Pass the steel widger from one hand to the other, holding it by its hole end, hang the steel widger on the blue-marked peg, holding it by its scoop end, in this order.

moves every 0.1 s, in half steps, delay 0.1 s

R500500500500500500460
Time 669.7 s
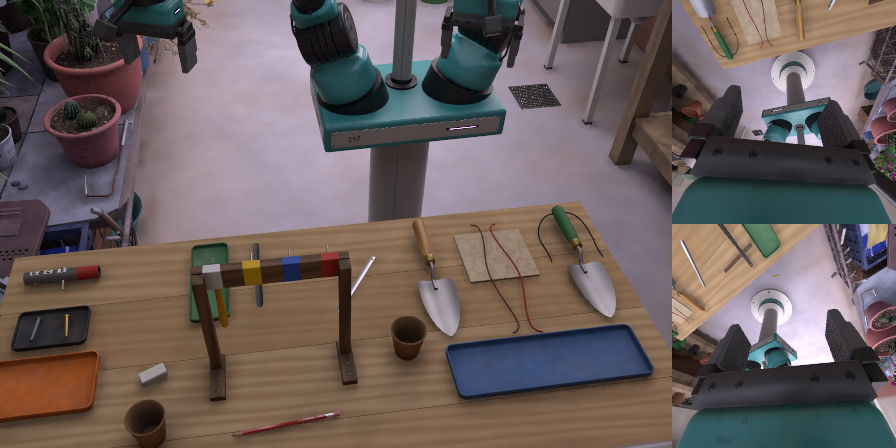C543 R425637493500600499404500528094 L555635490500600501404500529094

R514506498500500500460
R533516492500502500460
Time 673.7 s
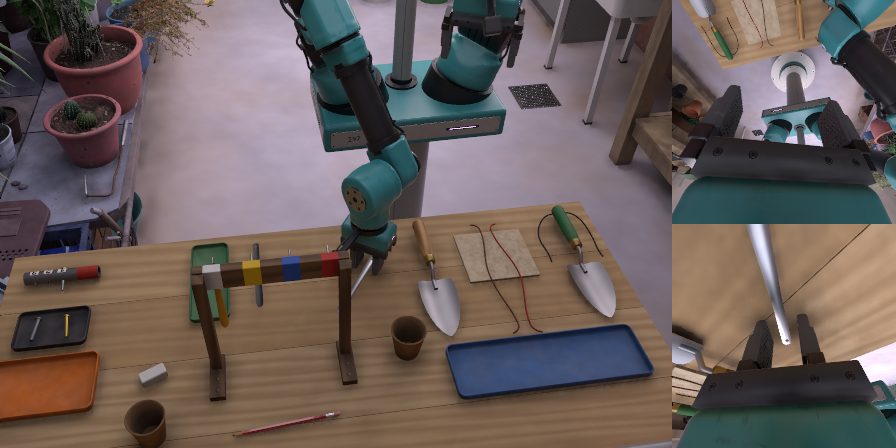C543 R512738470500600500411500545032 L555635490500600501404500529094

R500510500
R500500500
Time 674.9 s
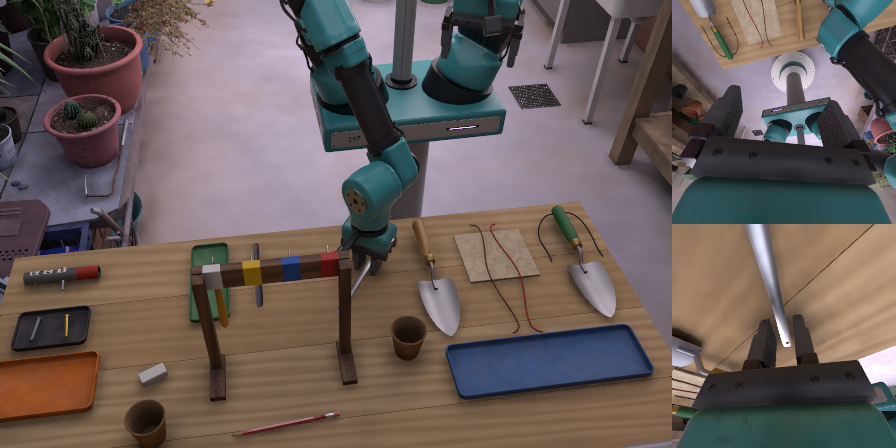C543 R512739470500600499411500545019 L555635490500600501404500529094

hold
hold
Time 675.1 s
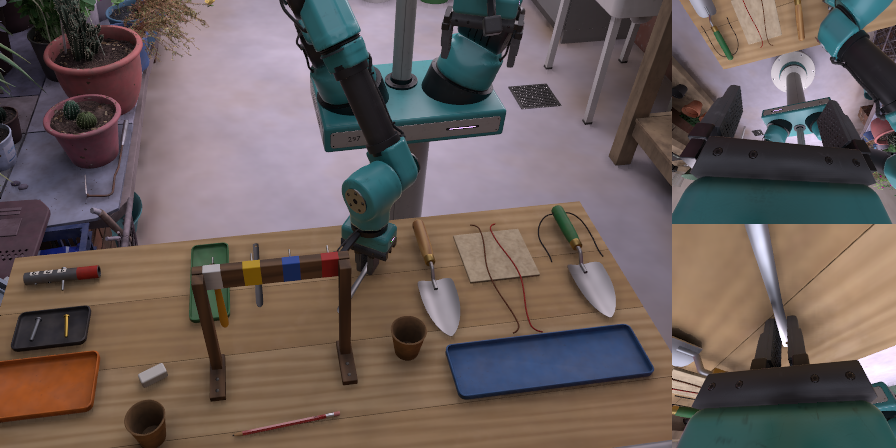C543 R512739470500600499411500545012 L555635490500600501404500529094

R500504500
R500492500
R500474500
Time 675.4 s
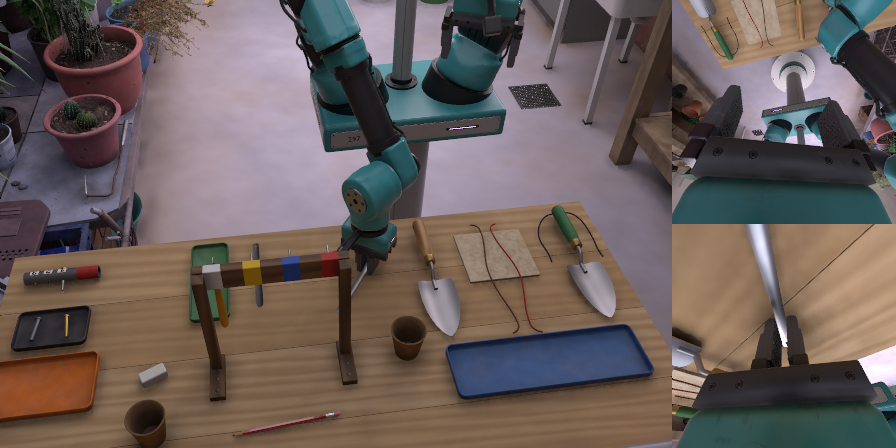C543 R512739470500600499411500545011 L555635490500600501404500529094

R500454500
R500446500
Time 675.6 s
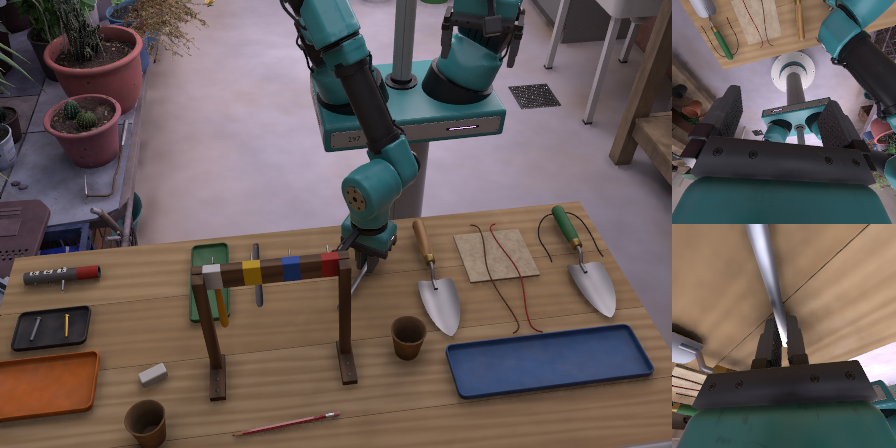C543 R512736470500600500411500545011 L555635490500600501404500529094

R500462500
R500486500
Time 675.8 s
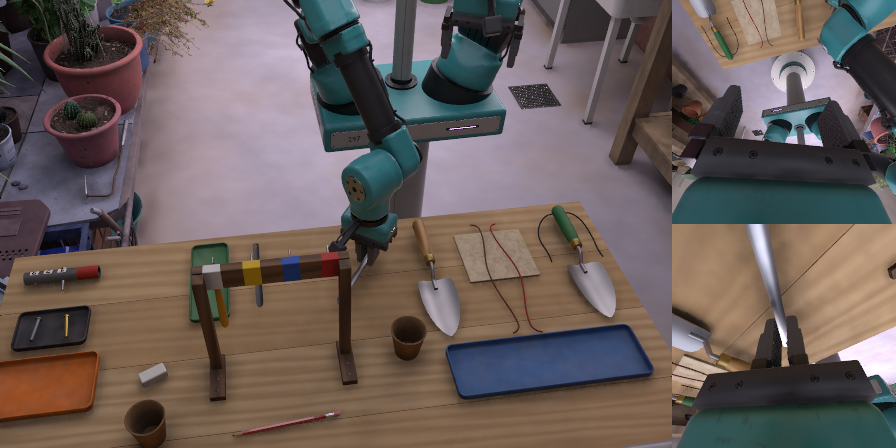C543 R512730471500600499411500545011 L555635490500600501404500529094

hold
hold
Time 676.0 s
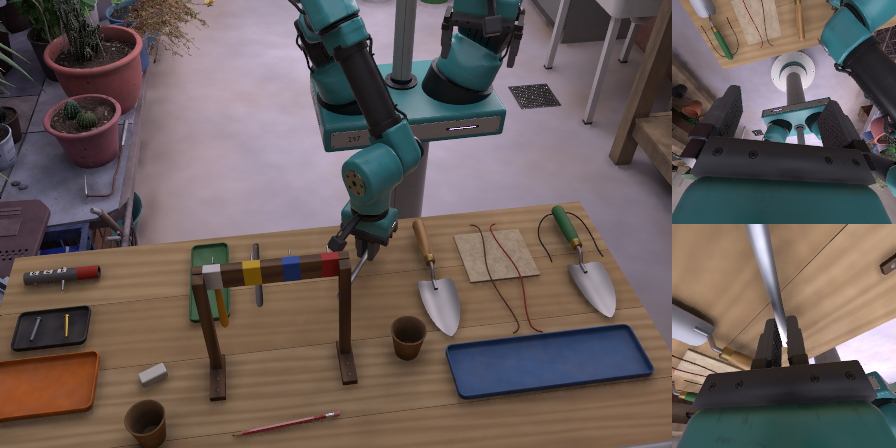C543 R512729471500600500411500545011 L555635490500600501404500529094

R502490500505504495500 L495514493496506503460
R502478502508508488500 L487530486491510508460
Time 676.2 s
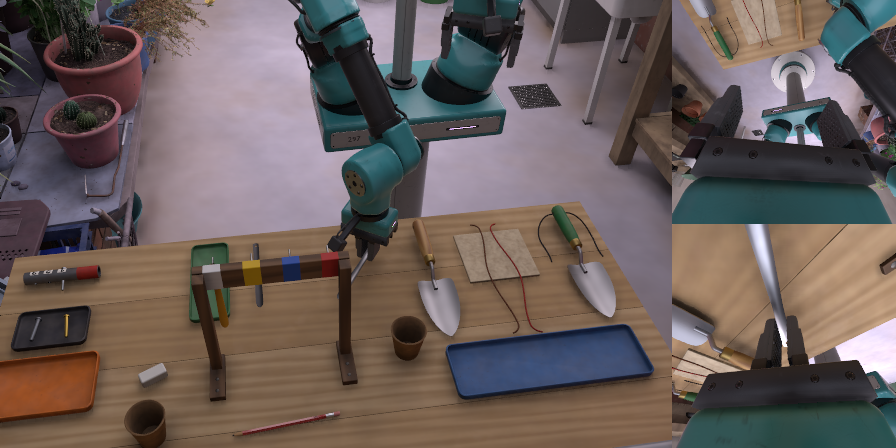C543 R512728471500600500411500545011 L554636490500600500404500529092

R500464502513512480500 L480546479488516512460
R499454504518514475500 L474556476485522517460
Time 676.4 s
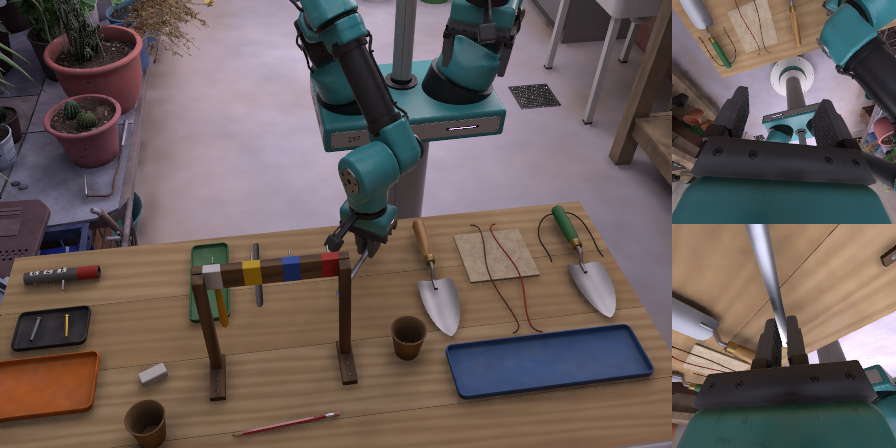C543 R512725471506600503413504549011 L553640488496600497406498534074

R500450502519516470500 L469564471481524518464
R500448500519516470500 L469560471481524518500
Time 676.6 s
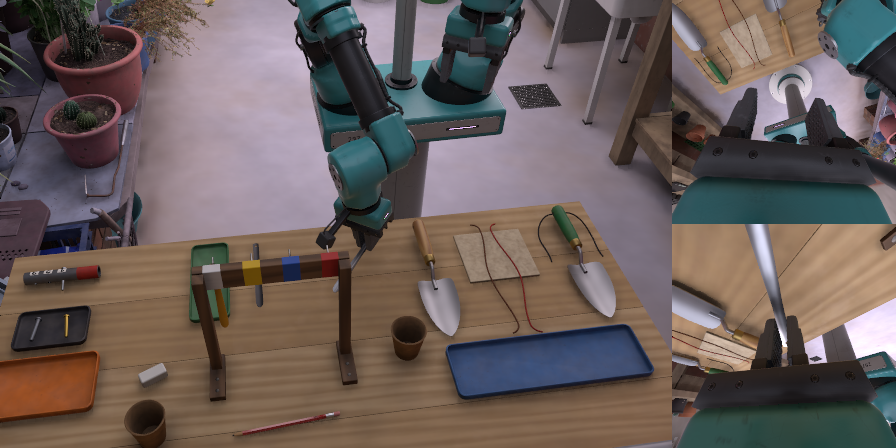C543 R512720471517598510416509554011 L550647485489599492409494542056

R496450499519516470500 L469560471481524518500
R491450497519516470500 L467562473481524518500
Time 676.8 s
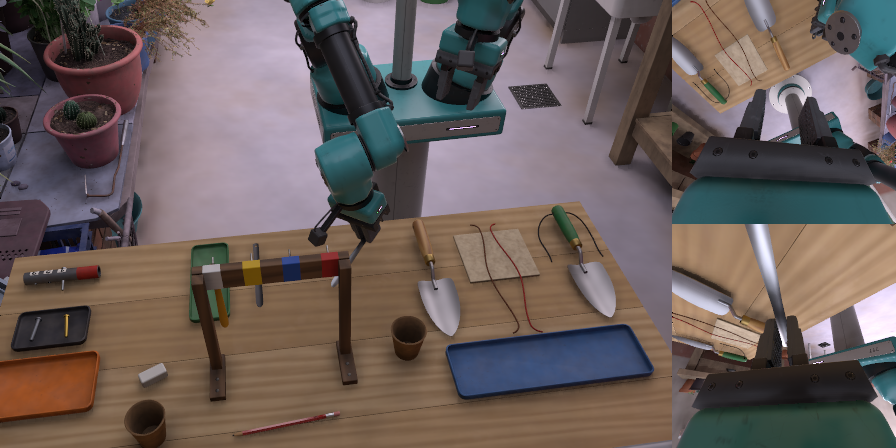C543 R512714471528595515421514560011 L546653482482597486414491551038

R489450496520516472500 L467560473483524517500
R487450494519516470500 L465560472483524519500
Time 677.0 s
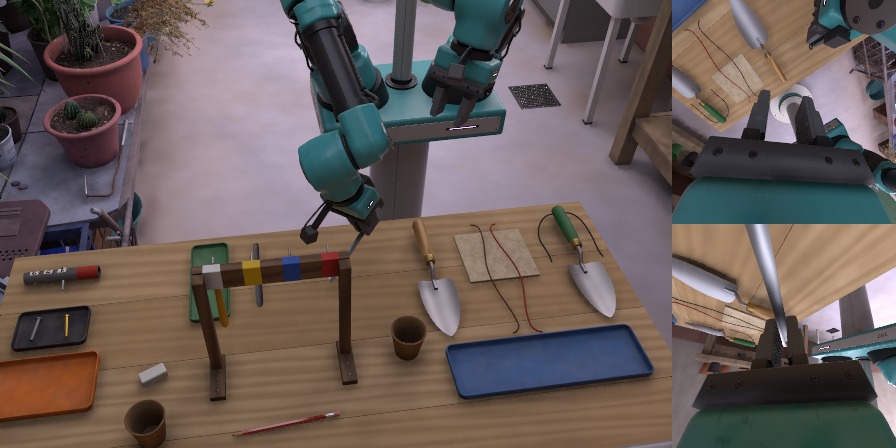C543 R511709471539590519427518565011 L543660479475595482420490559034

R487452494519516470500 L463560472481524519500
R483454493519516470500 L461558472481524518500
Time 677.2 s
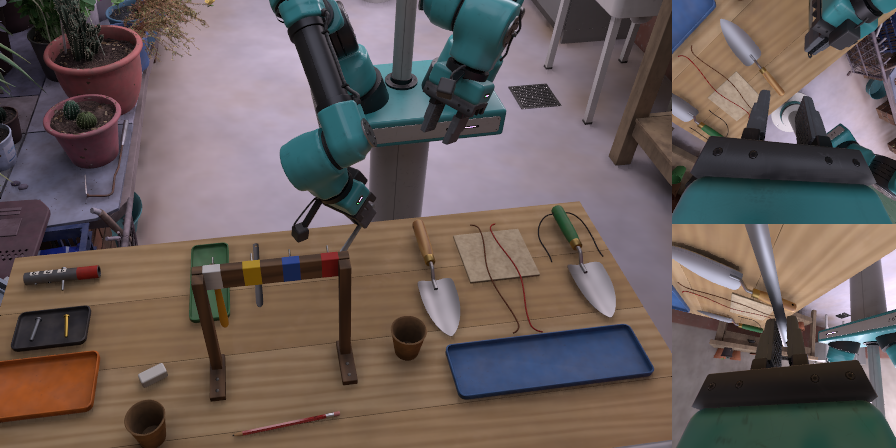C543 R510704471550584522433521571011 L539666476466592478426488566034

R480454491519516470500 L461556472481524518500
R478454490519514470500 L457556473481524518500
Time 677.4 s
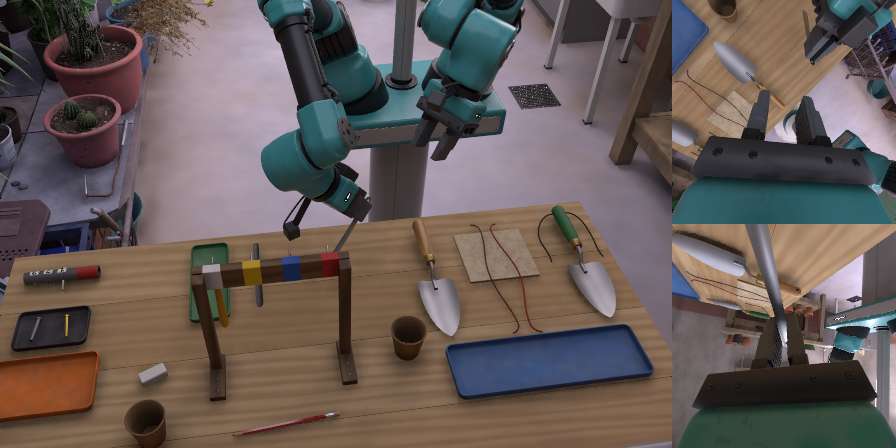C543 R508700470558578524438522575011 L536671474460589476431488572034

R478456488520514472500 L457554475483524517500
R476458488520516472500 L455552475483524517500
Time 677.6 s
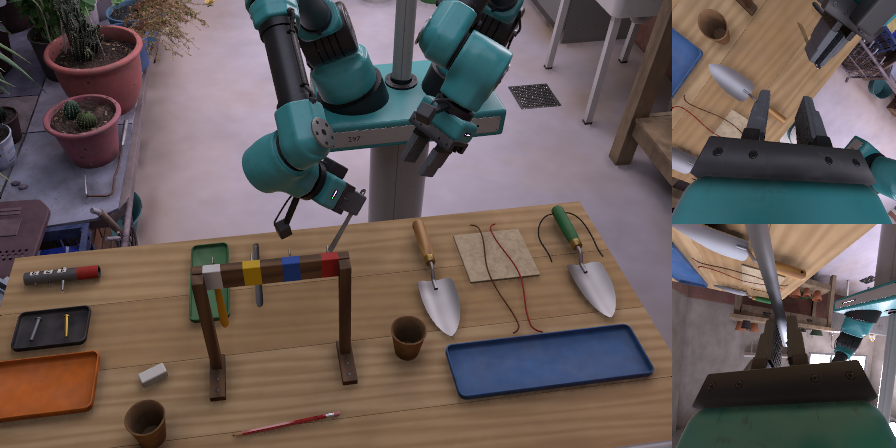C543 R505694469569567526446524581011 L530679470450583474441490580034

R474458488519516470500 L453550474481524518500
R471460485519516470500 L449548474481524518500
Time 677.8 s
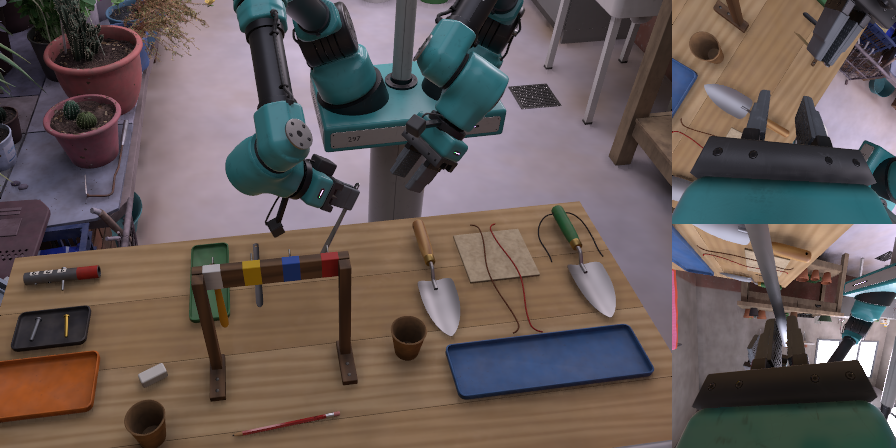C543 R503689468577557526454523586011 L525684468442577473449492586034

R471462483519516470500 L447544477483524519500
R469462483519516470500 L443540477483524519500
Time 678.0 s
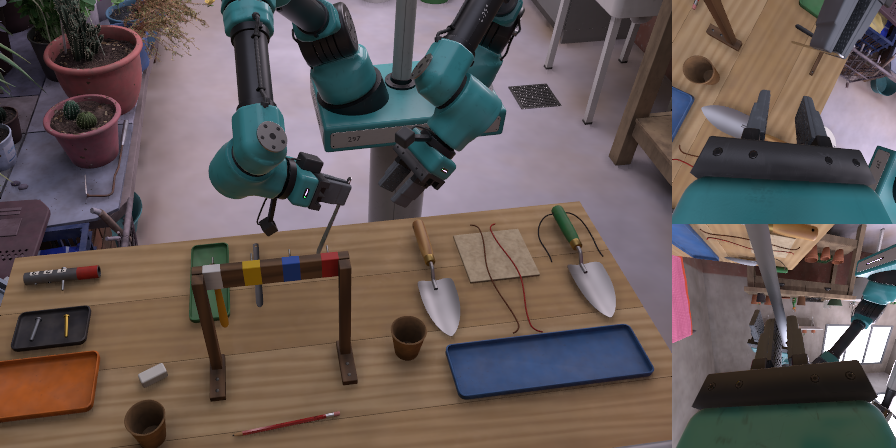C543 R500685466585547525462521590011 L519690465435571474458495590034

R469464483520516472500 L439534478483524517500
R467464483520516472500 L436528481483524517500
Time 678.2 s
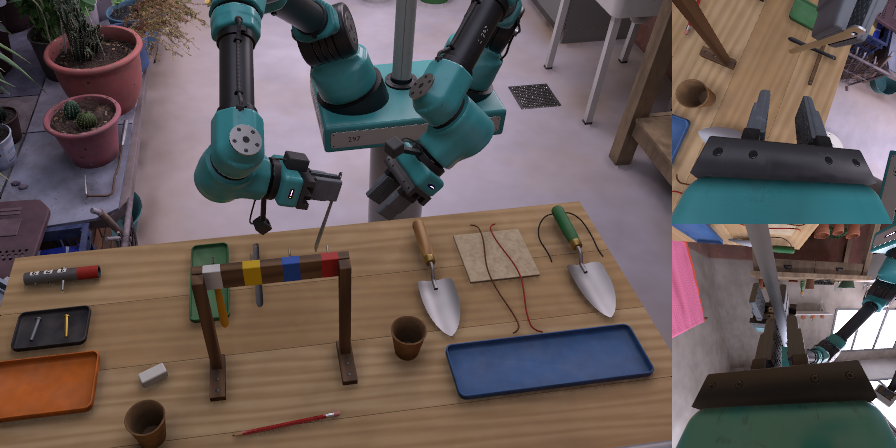C543 R496680464591535523469519593011 L513694463428565475466498594034

R467468483518516473500 L436520483483524517500
R469472485516514475500 L439510486485522517500
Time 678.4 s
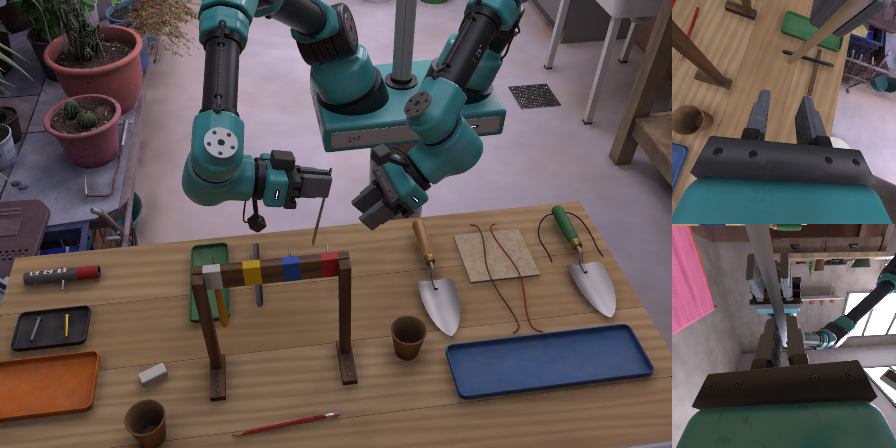C543 R493677463595524520476515596011 L506697461422559478474502597034

R475476486513510480500 L450504490488516514500
R482484491509508484500 L462500494491512510500
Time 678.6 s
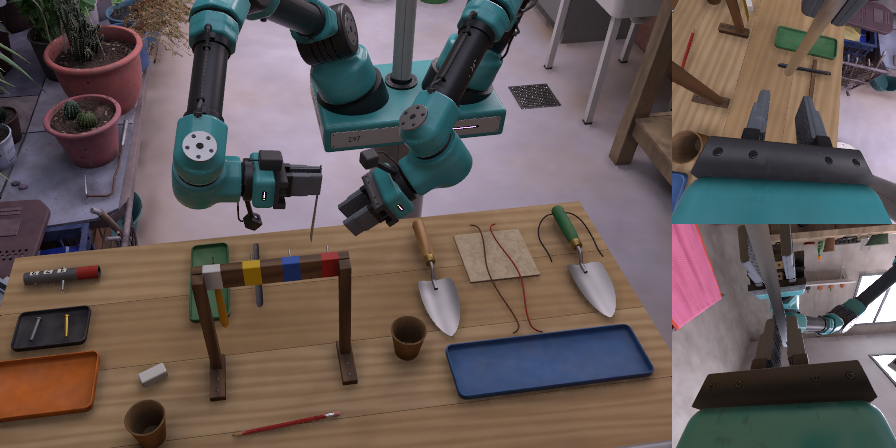C543 R489674461598515516482511598011 L499698459418553481481506598034

R491492495 L479498497495508505500
R495496497501502496500 L490498500
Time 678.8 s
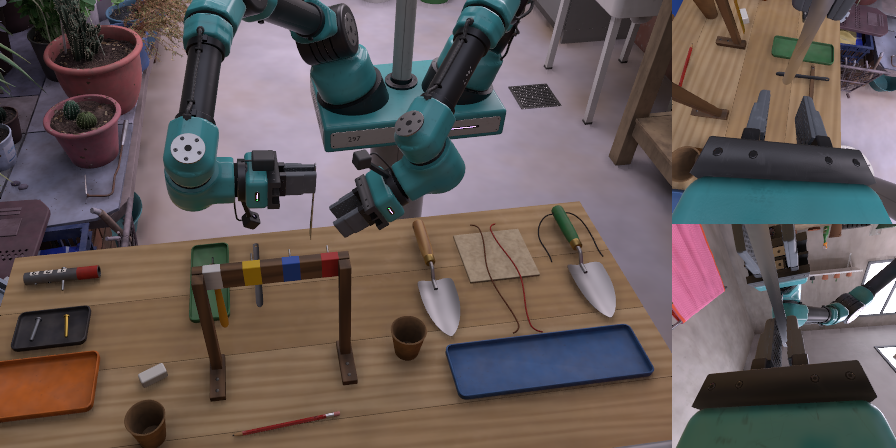C543 R488672460599510514485509598011 L496698459415550483485508599034

hold
hold
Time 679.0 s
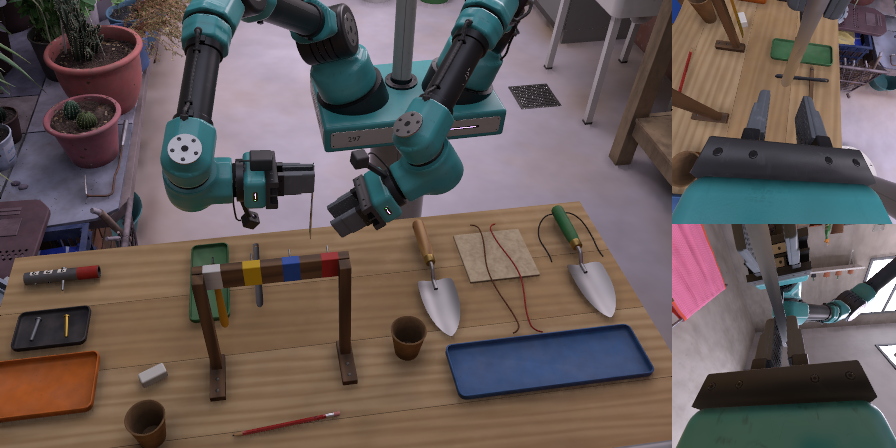C543 R488672460599509514486509599011 L495698459415550483486509599034

hold
L487504498
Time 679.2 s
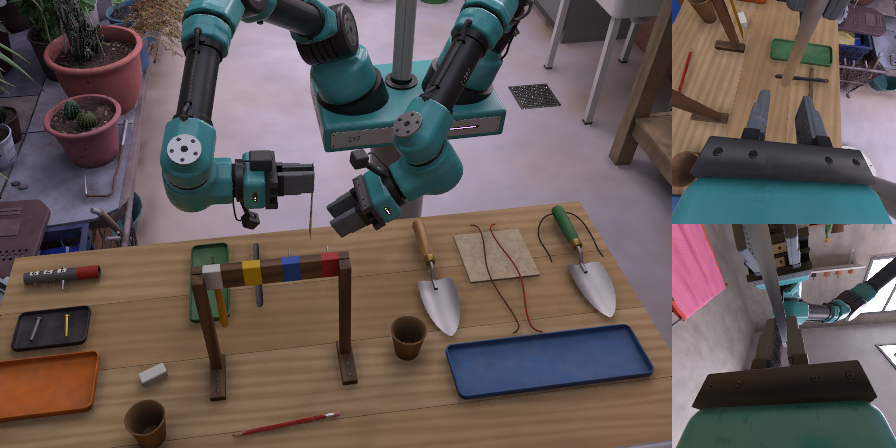C543 R488672460599509514486509599011 L495698459415550483486509599034

L475508498
L461514497
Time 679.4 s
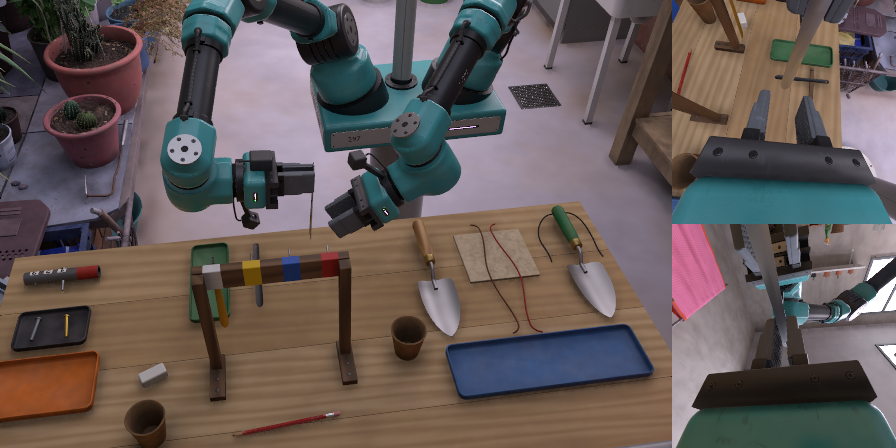C543 R488672460599509514486509599011 L493698459415550483486509599034

L457514495
L459516497
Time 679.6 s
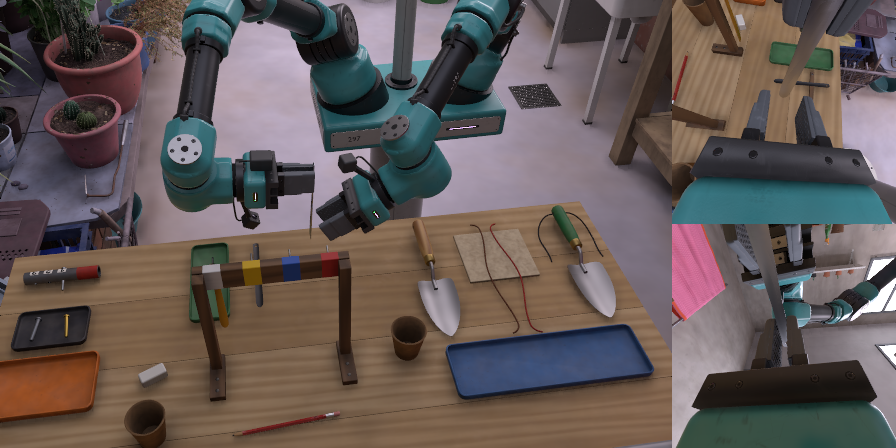C543 R488672460599509514486509599011 L489700458415550483486509599034

L471510497
L484506499
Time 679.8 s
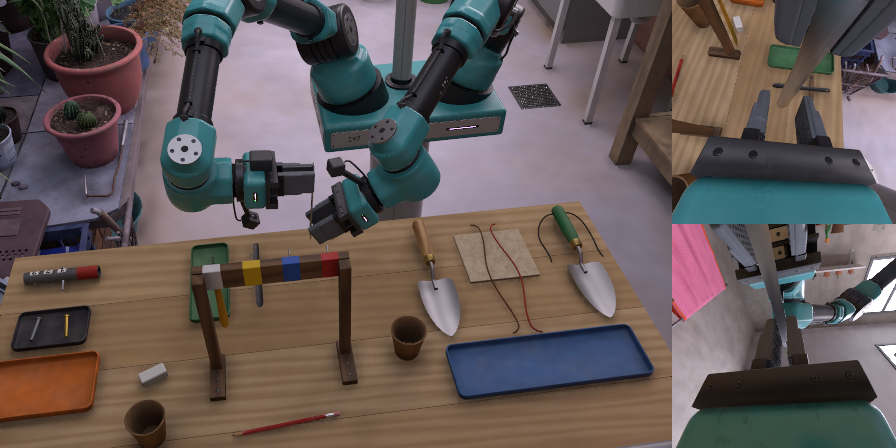C543 R488672460599509514486509599011 L485701458415550483486508599034

hold
L500500500
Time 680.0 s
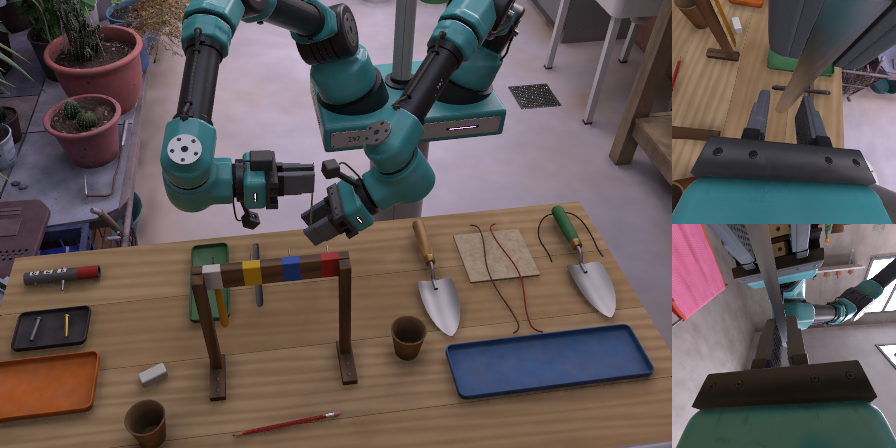C543 R488672460599509514486509599011 L484702458415550483486509599034

L500500500500500500466
hold
hold
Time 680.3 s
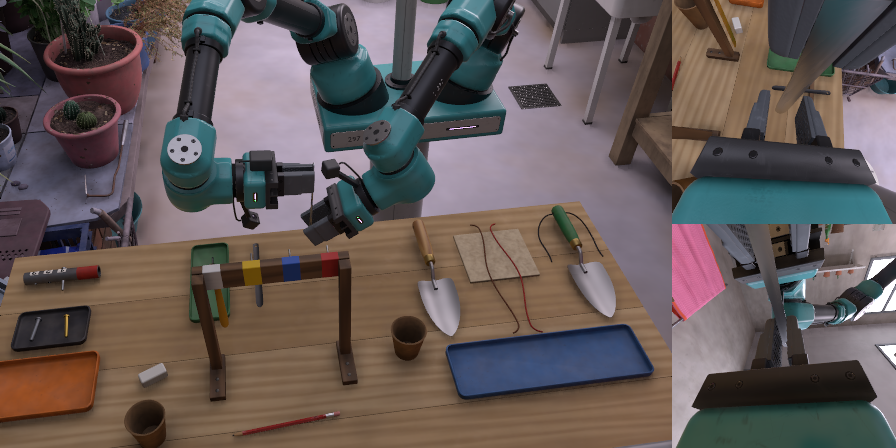C543 R488672460599509514486509599011 L484702458415550483486509599029

hold
hold
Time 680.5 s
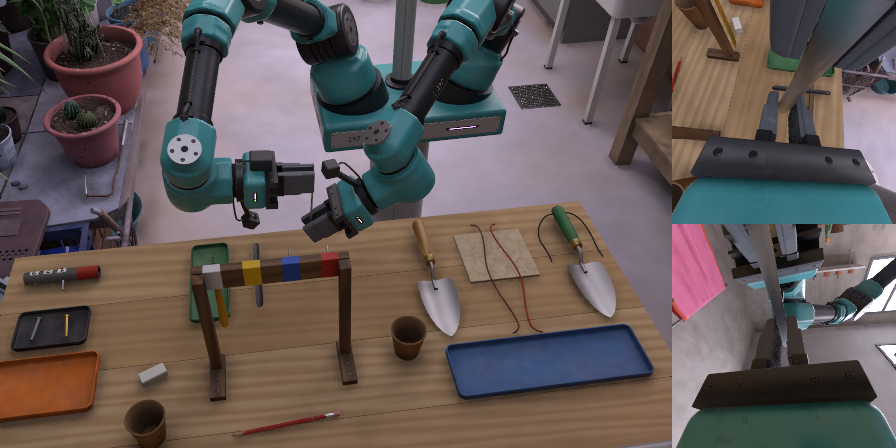C543 R488672460599509514485509599011 L484702458415550483486509599016

hold
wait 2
R500500498500502500514
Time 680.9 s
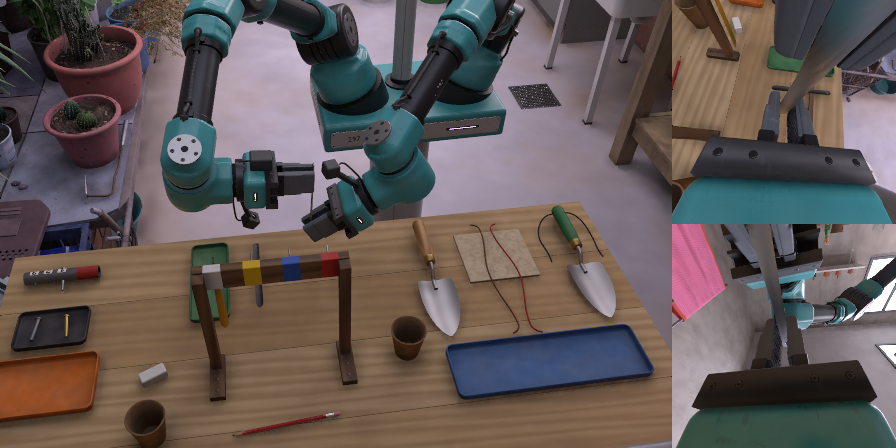C543 R488672460599509514485509599011 L484702458415550483486508599013

hold
R500500500500500500500
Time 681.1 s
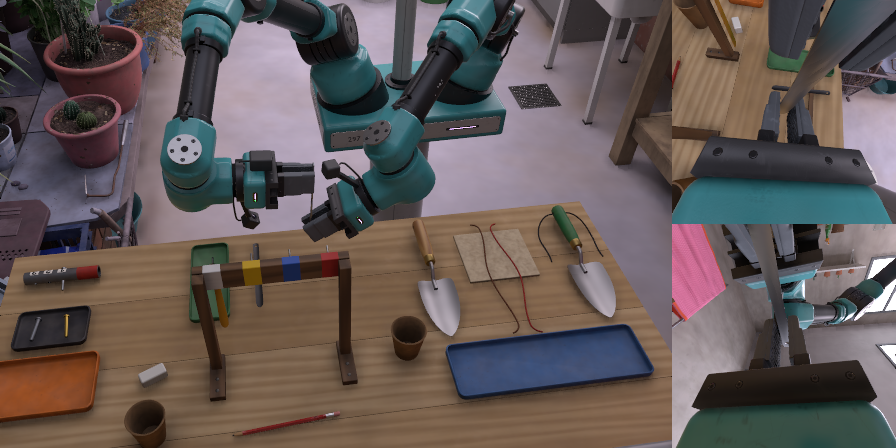C543 R488672460599509513486509599018 L484702458415550484486508599013

hold
R483500497498500500520 L500502500502498498500
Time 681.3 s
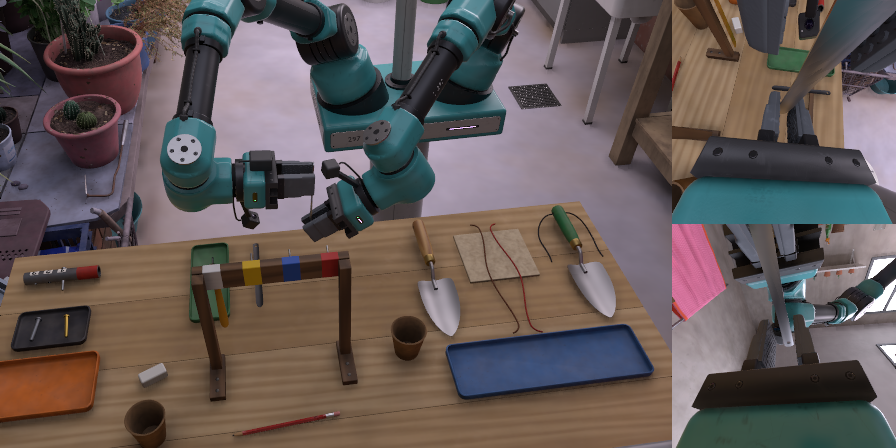C543 R488672460599509513486509599025 L484702458415550483486509599013

R454498494494502501500 L500502500501496494500
R442500494486502500500 L500502500502492489500
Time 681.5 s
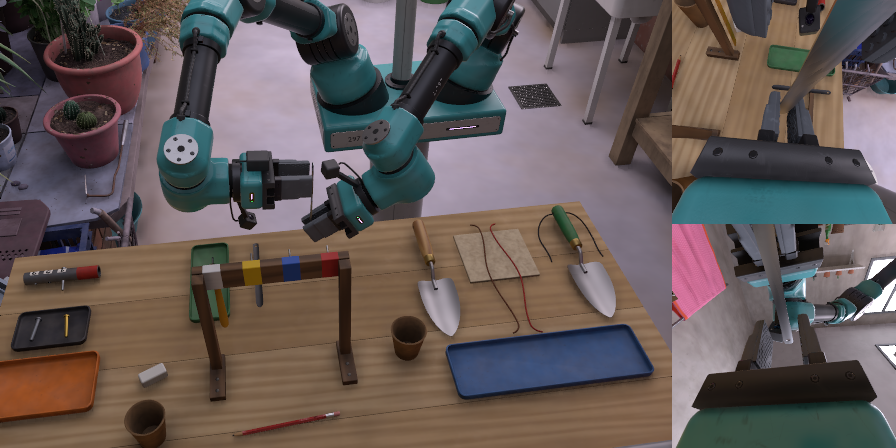C543 R485672459599509513486510599038 L484702458416551483485508599013

R454502494478504500500 L502504502506488485500
R466504494471504499500 L504506501506484479500
